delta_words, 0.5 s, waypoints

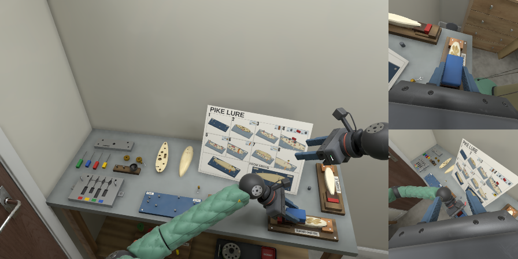R 306 635 598, -57 64 50, 66 0 75, 60. L 336 959 586, 78 61 -15, -19 0 -98, 40. Base. Camera 1879, -2 68 74, 100 3 0

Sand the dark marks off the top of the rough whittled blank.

R right 1 L right 74 down 2 near 14 tipleft 1 close 10 B500500501
